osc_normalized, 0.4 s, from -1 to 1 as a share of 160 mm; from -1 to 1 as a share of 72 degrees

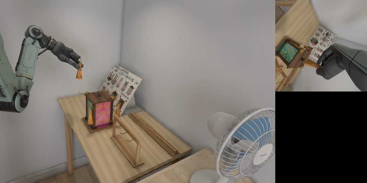R 411 304 367, 71 -53 -46, 43 85 -31, 10, tips 19 39 148, 31 70 150, 8 65 150, -14 52 67. Base. Camera 340 -715 660, 37 84 -39, 93 -36 10

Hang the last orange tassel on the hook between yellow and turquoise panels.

[-0.205, 0.330, -0.072, 0.080, -0.057, -0.047, 1.00, -0.006, 0.003, 0.004, 0.000, 0.000, 0.000, 0.000, 0.000, 0.000, 0.000, 0.000, 0.000, 0.000, 0.000, 0.000]
